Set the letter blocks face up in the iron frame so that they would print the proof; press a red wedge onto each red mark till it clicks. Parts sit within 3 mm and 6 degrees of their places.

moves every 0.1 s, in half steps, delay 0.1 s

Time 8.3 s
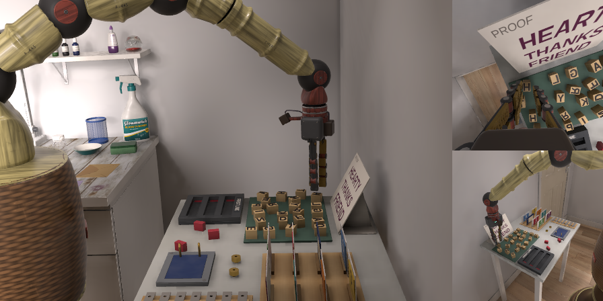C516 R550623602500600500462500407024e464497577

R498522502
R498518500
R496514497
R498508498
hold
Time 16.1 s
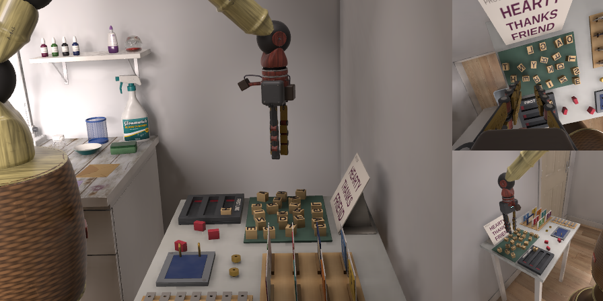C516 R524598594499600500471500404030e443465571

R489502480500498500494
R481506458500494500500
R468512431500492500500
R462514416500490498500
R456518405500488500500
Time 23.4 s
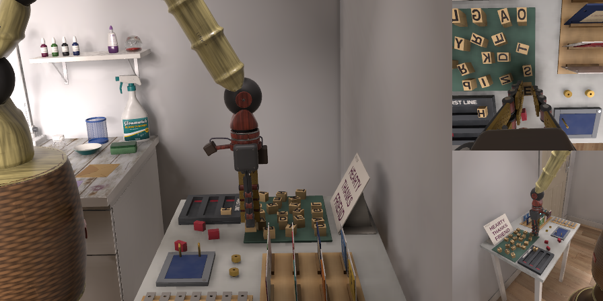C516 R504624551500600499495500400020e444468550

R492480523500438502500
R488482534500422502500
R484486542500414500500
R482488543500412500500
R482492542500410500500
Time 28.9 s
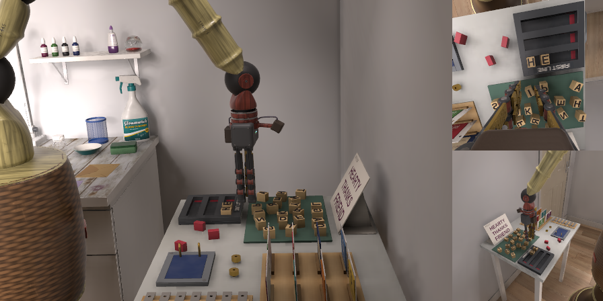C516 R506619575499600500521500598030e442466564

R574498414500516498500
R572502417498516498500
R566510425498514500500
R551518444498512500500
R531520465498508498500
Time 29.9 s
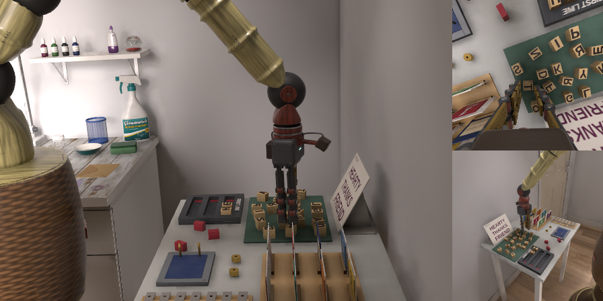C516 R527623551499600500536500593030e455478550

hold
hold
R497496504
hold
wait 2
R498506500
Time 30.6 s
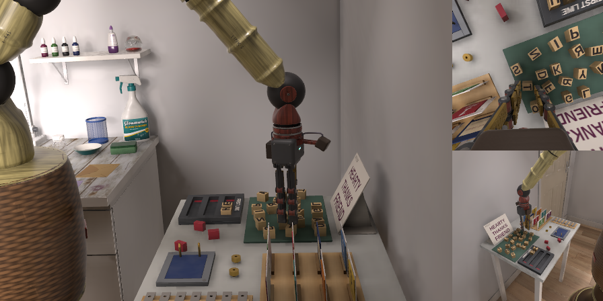C516 R527623552500600500536501593030e454478550

R498516500
R498522500
R498518500
R498512500
R498508500500500498494
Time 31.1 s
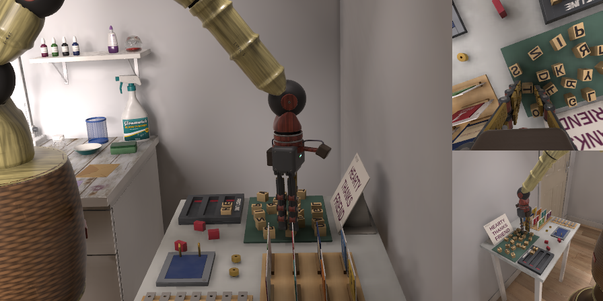C516 R527628552499600500536501593030e456481550

R498504500
R496500501500500500500
hold
R498496502
R498488500
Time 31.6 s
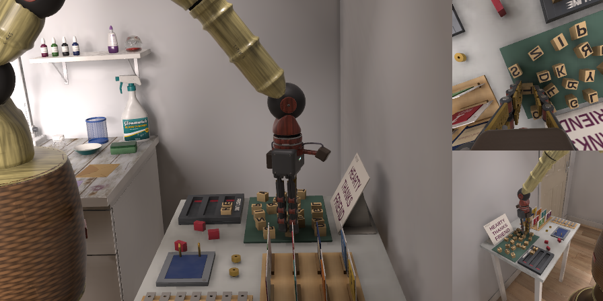C516 R527629552500600500536500593026e457482550

R498476500
R498462500
R493456503500504500500
R477454516500520500500
R454460532500538500500
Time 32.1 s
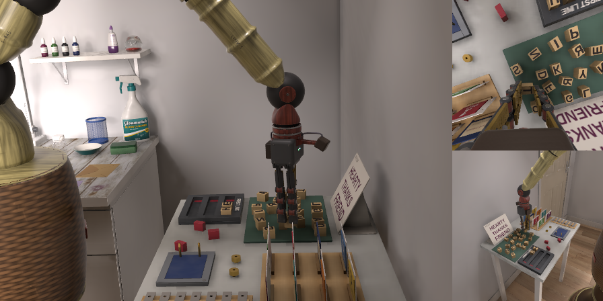C516 R527622552500600500538500592026e454478550

R426470550500556500500
R406484560500566500500
R397492567500572500500
R397496567502572502500
R399498565502574502500
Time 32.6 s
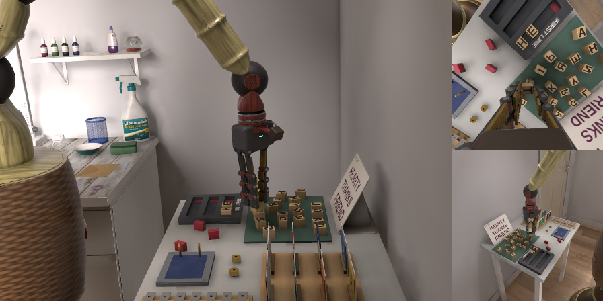C516 R506618565501600499580500561026e443466557

R401500565502574502500
R401504563502570502500
R408508559502566500500
R429516544500554502500
R454518528502538502500
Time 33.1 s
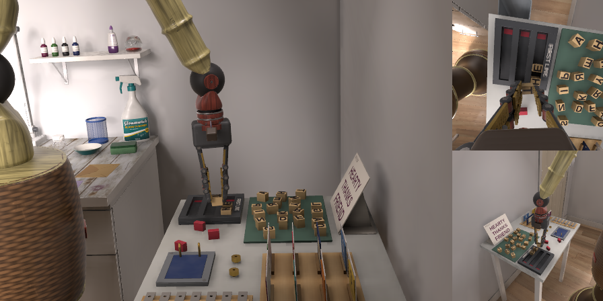C516 R482619581501600499600499504026e432460566

R479514513502520502500
hold
hold
R498496498
hold
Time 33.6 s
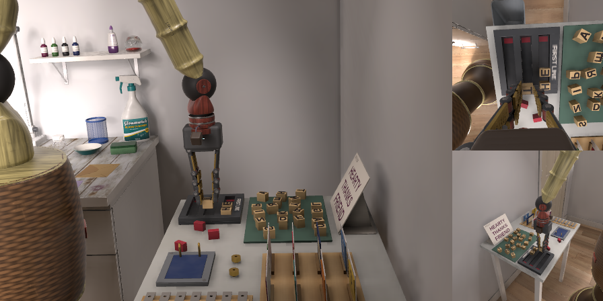C516 R479622584499600499600501492026e431461569

hold
hold
R501498496
hold
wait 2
R498508498
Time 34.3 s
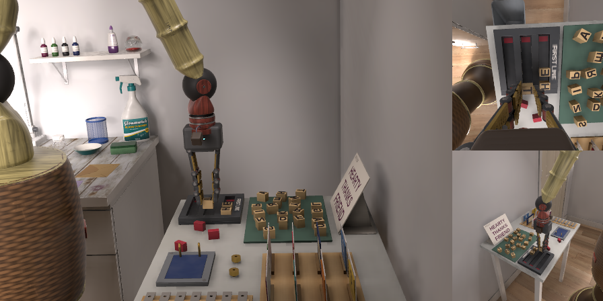C516 R479622584499600499600501492026e431461569

R498518498
R499526496
R501522496500502498500
R499516496
R497508495
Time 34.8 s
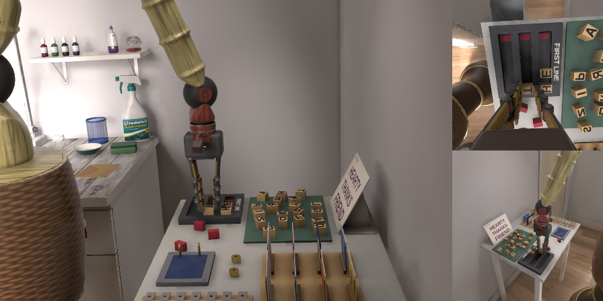C516 R479627584500600499600500491026e434464570

R497504493
R499504496500500500504
hold
Re518498503
R498498498
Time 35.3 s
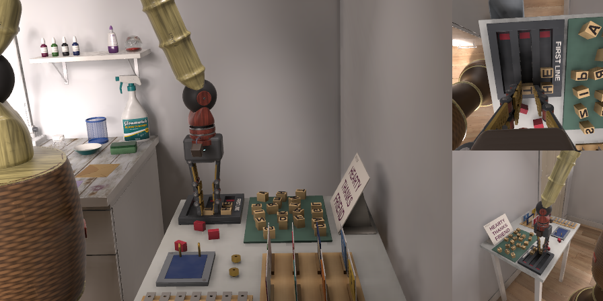C516 R479629583500600499600500491026e435465570

hold
hold
hold
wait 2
R498482498
R502466500
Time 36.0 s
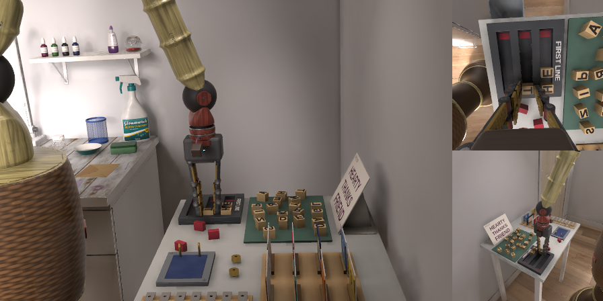C516 R479629583500600499600500491030e436465570

R518454513500508500500
R539454529500518500500
R566466549500528500500
R582480562502532500500
R593490570502534500500
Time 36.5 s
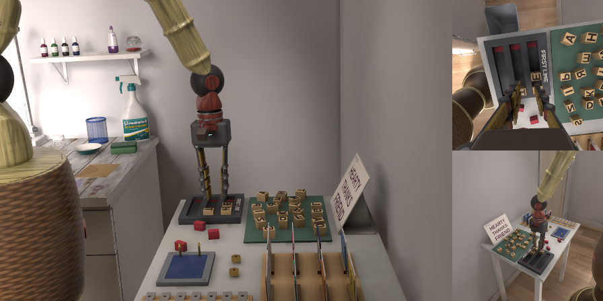C516 R486620588500600499598500480030e434462571

R593496570502532500500
R590502567500532498500
R580508561500530498500
R561514546502524498500
R538520527502518498500
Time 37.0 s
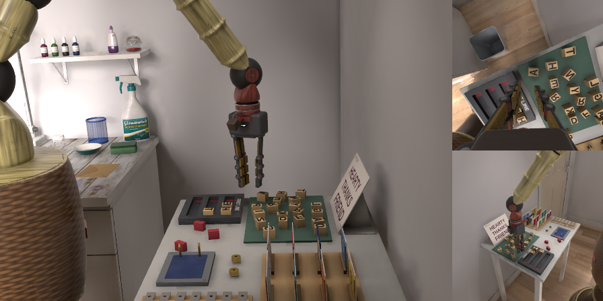C516 R509620606499600499589500453030e444473580

R516514511
hold
hold
hold
hold
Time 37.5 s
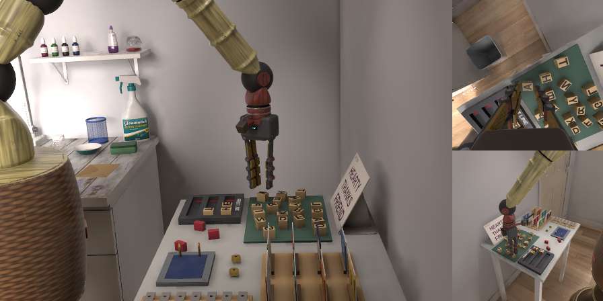C516 R514623610500600499585500447030e448477582

R500508498500502500500
R500516498
R498520498
R498516498
R498512498
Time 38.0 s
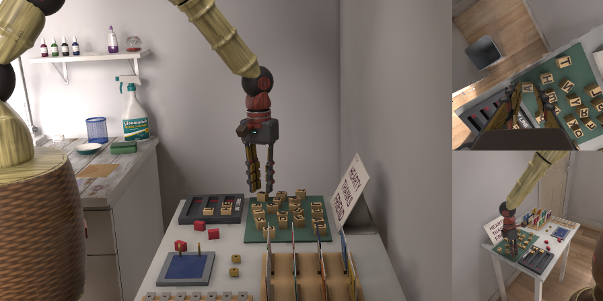C516 R514627610499600499584500446030e449480583

R498510498502500500494
hold
R498500498500500500500
hold
R498496498
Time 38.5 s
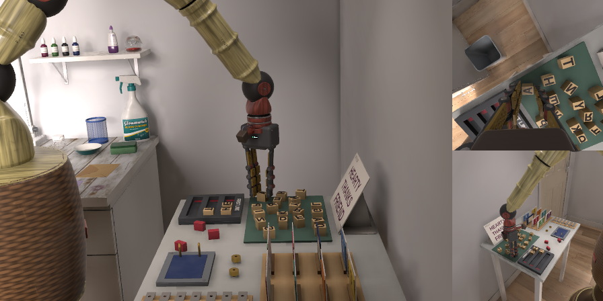C516 R514629610499600500584500446030e450481583

hold
R498494498
R498486498
R498476498
R500464498
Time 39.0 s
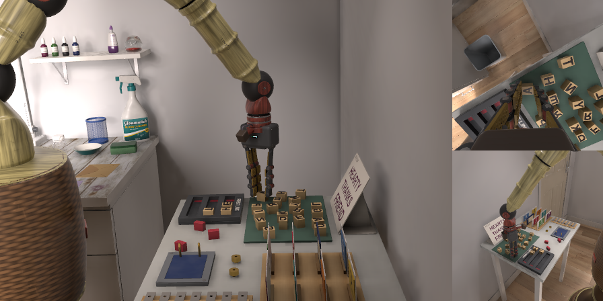C516 R514629610499600499584500446026e450481583

R498458498500504500500
R496462497500522500500
R491472494500544500500
R484478489500568500500
R477480484500584502500
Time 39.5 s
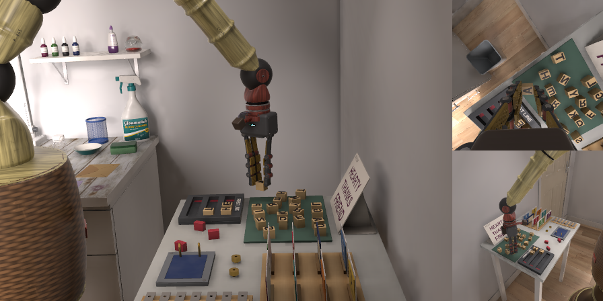C516 R514621609500600499575500434025e446476582

R469484480501592504500
R467488480501594504500
R467492480499596504500
R467494480497596504500
R467496480497594506500
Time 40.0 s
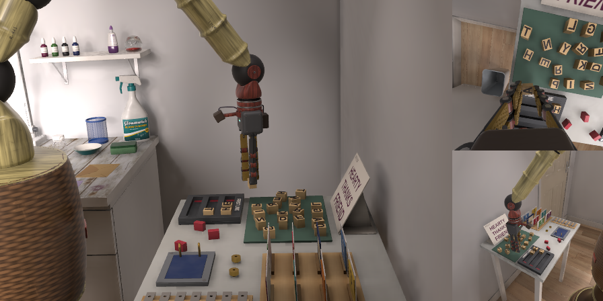C516 R507618606498600500507500400025e443471579

R469496480497594506500
R469498480497594504500
R467500480495596503500
R467500480495596503500
R467502480495594505500
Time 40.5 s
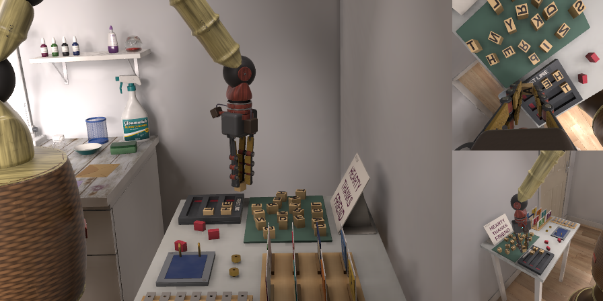C516 R499618601495600500431496428025e440468577

R469508480495592505500
R473512483493588503500
R480512488494572501500
R489510492496552499500
R495506495498528500500
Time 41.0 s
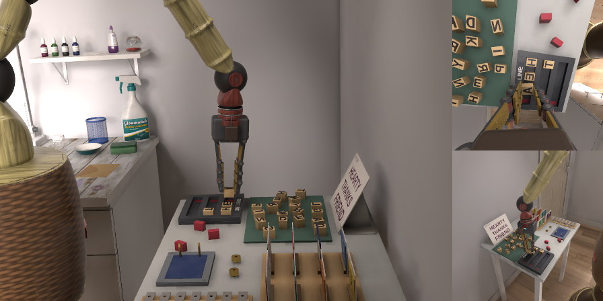C516 R492621597492600500400492496025e439467576

hold
R500496498500502500500
R498496498
hold
R498504498
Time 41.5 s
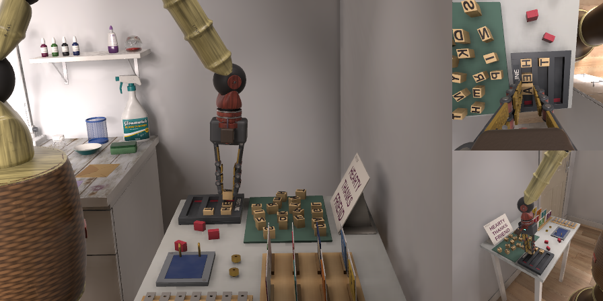C516 R492622597492600500401492509025e440467576

R500514500
R498522500
R498522498
R497518491500500498500
R495510483501500494500
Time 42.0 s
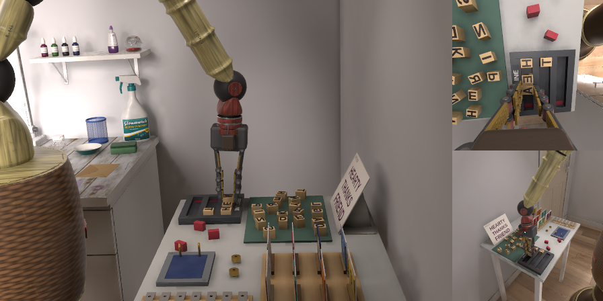C516 R492627597492600500401492509025e442470576

R494504477501500492500
R494500475501500492500
R496502479499500494500
R496502487499500496500
R497500495499500496504
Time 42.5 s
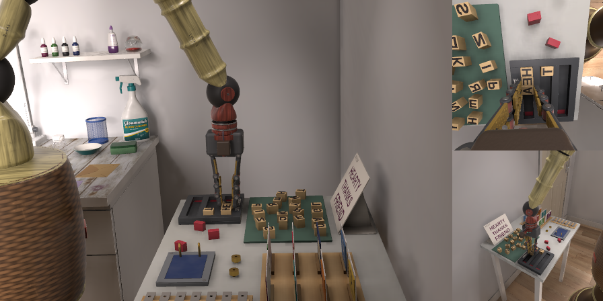C516 R491628592498600500400498509025e441470574

hold
R498498498500500500500
hold
hold
hold
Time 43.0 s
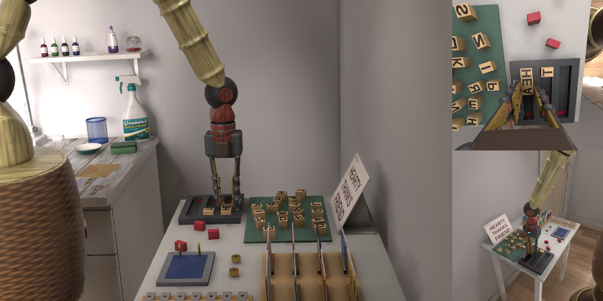C516 R491629592499600500400499509030e441470574

hold
hold
R498480498
R503464496
R519452493500492498500
R541454487500484500500
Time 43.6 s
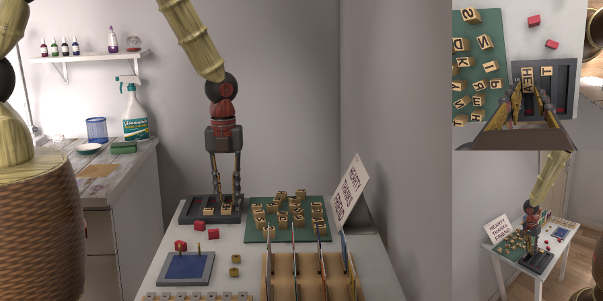C516 R491625592499600500400499508030e439467574

R573464479500478500500
R596480473500474500500
R605496472500472500500
R596506475500474498500
R569516480500480498500
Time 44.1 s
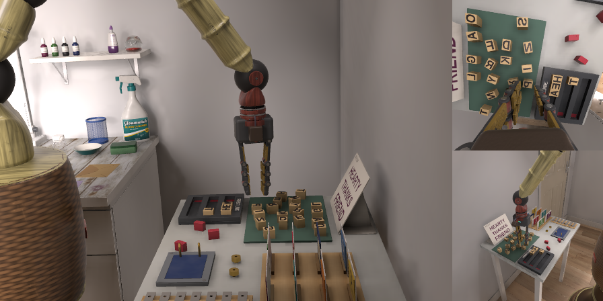C516 R512620587498600500401498487030e445470570

R539520487500486498500
R515516495
hold
hold
hold
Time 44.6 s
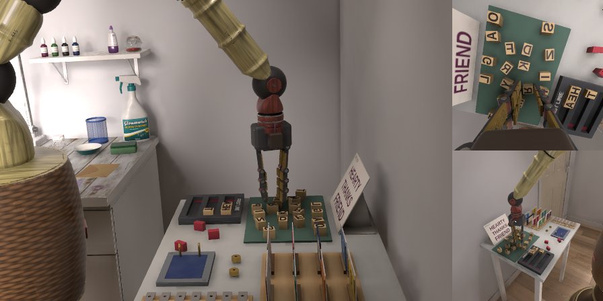C516 R520623585499600500402499479030e451477568

hold
R500506498
R500516498
R498522498
R498518500
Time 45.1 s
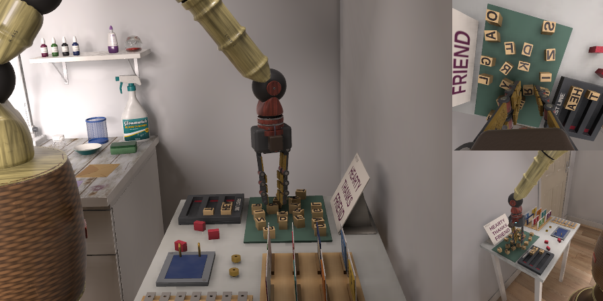C516 R520626585499600500402499479030e452478568

R496514499
R496510499498500500494
hold
hold
R500496498
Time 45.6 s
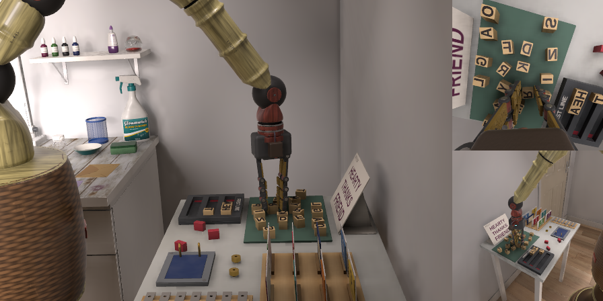C516 R520629585499600499402499479027e453481569

R498494498
R498486498
R498476500
R498464500
R496458499502496500500
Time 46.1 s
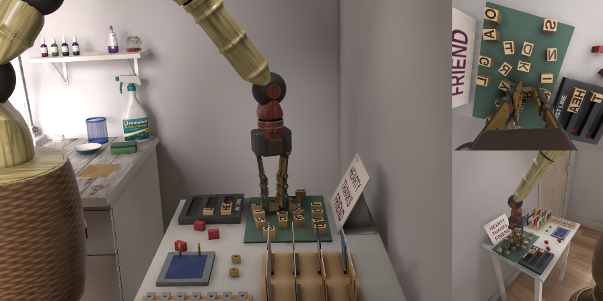C516 R520627585500600499402499479025e453479569

R496460499502480500500
R491470503500460500500
R481480507498436500500
R471482513498420498500
R467484516500412498500
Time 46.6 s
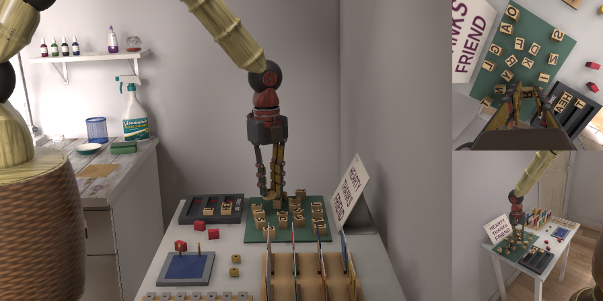C516 R518619586500600499414500449025e449473569

R463488516498410498500
R463492516498408498500
R462494518498408498500
R462496518498410500500
R465496516496410499500
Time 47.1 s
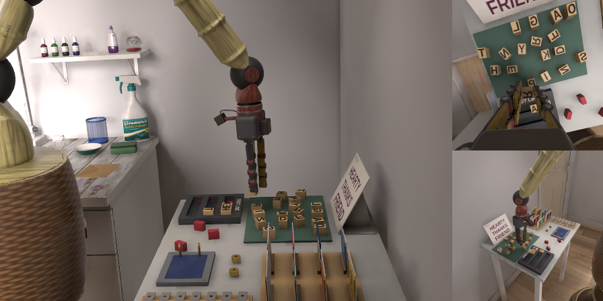C516 R509618591503600499477500403025e443468571

R463498516496410499500
R465496516496410497500
R463498516496410497500
R463500516496410497500
R463502516494410499500
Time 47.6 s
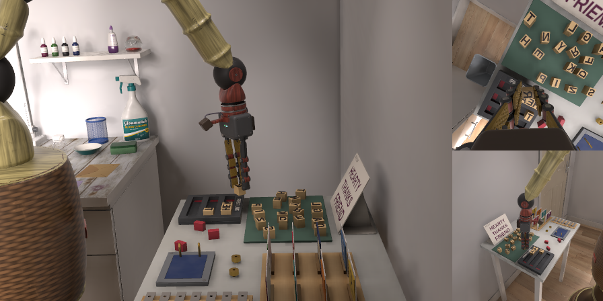C516 R500618595505600499552497415025e438465574

R465504516494410497500
R465506516494412499500
R467510512494416499500
R476512508496432499500
R487510504498450500500
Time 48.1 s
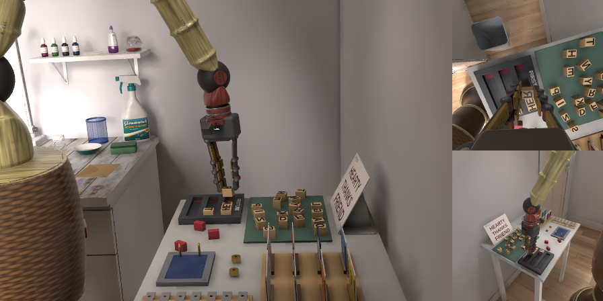C516 R491620599507600498597493475025e434463577

R494506499500474500500
hold
R498498498500500500500
hold
hold
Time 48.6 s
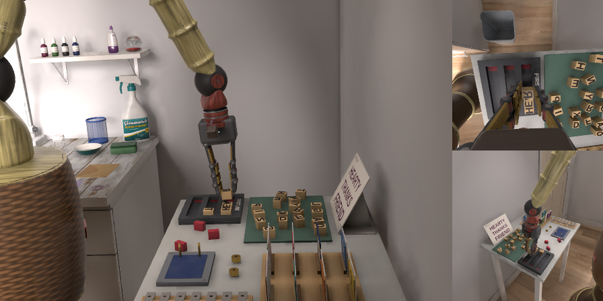C516 R490622600507600499599493491025e434464578

hold
R500508498
R500518498
R498524498
R500520498500500500500
R501514494501500504500
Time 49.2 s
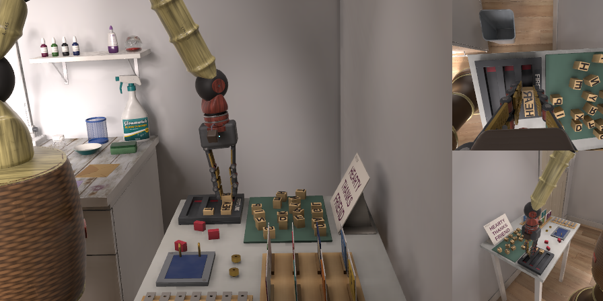C516 R491625600507600499599493491025e436467579

R501510492501500508500
R501508492501500508500
R501504496501498506504
R498500498501500504500
hold
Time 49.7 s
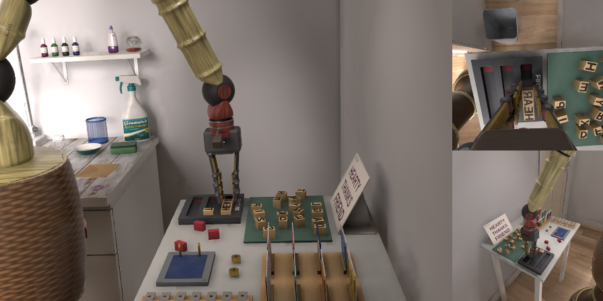C516 R491629599501600499600498491025e439470578

R499496496
hold
hold
hold
R498482500
R502466500
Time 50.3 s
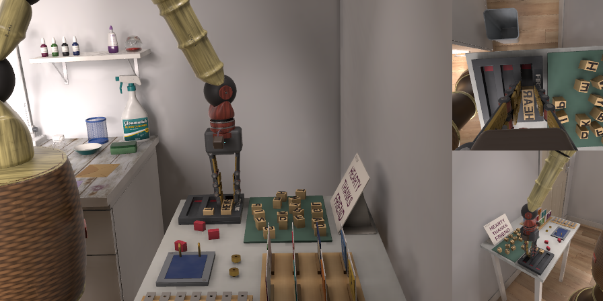C516 R491629599501600500600499491030e440470578

R520454504500502500500
R539456507500506500500
R571466515500508500500
R592478519500510502500
R604490521500510502500
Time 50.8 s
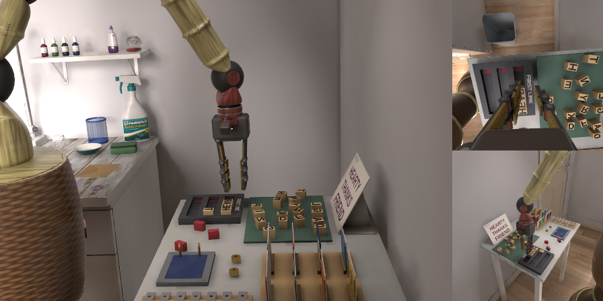C516 R499620601501600500599499488030e439467577

R606494523500512500500
R602496522500512498500
R600496522502510498500
R596502521502510498500
R588510520500510498500
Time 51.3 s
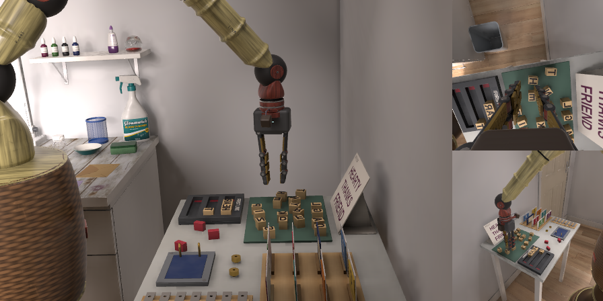C516 R525619607499600499598501478030e452480580

R565518514500508498500
R539520507
R516512501
R504502499500502498500
hold
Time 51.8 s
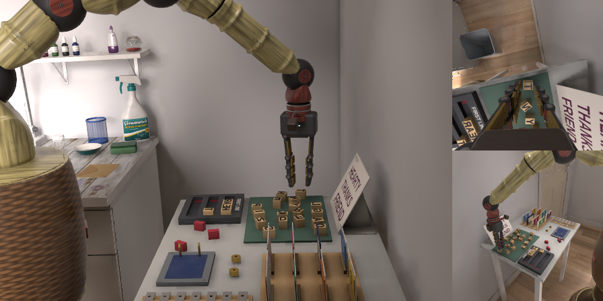C516 R540624610499600499596501473030e460493582

hold
hold
R498506498
R498514498502498498500
R496520497
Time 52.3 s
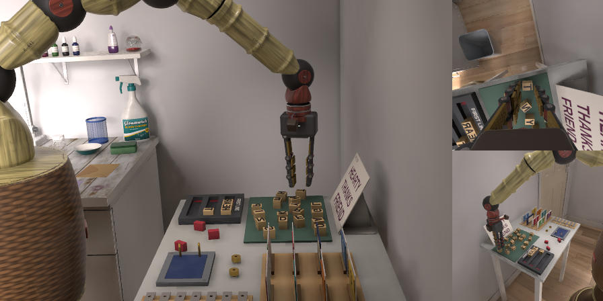C516 R540624610499600499596500472030e460493582

R498518498
R498514498500500500500
R498510498
hold
hold
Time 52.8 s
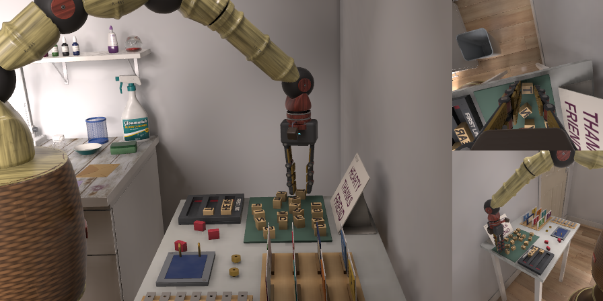C516 R540629610500600500596500473030e461496582

hold
R498496498500500500494
hold
hold
hold
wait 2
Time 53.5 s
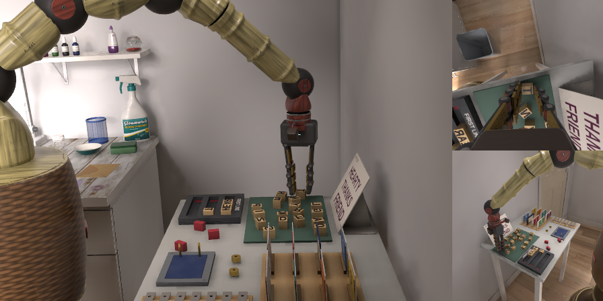C516 R540629610500600500596500473027e461496582

R498492498
R498482498
R498470500
R498458500
R487456496
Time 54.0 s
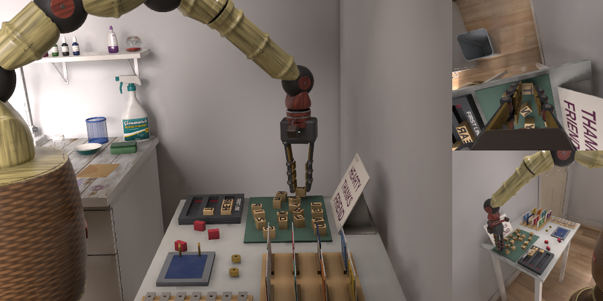C516 R540627610500600500596500473025e460494582

R467456492500496500500
R437466487500492500500
R415476485500490498500
R398486482499490496500
R394492481499490496500
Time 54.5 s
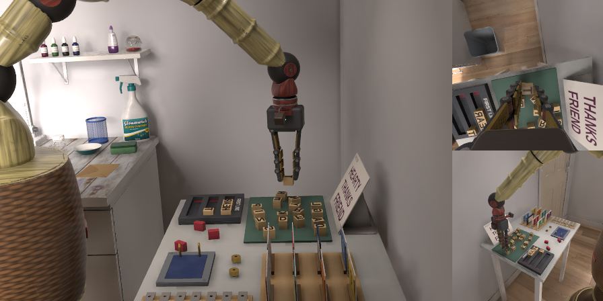C516 R530618609501600500597499477025e453481580

R393496483499490496500
R396500481498490498500
R400502482498490498500
R404506483498490498500
R419512485498490498500
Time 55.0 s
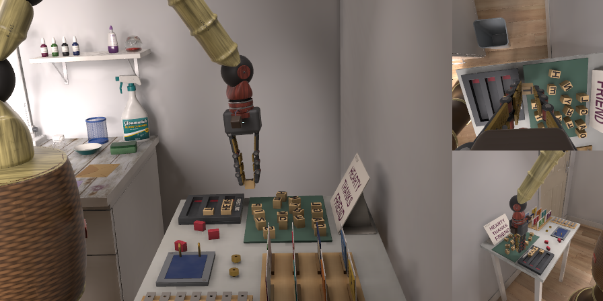C516 R503618605506600499599494486025e438467579

R443518490
R471514493500496500500
R489508496
hold
hold
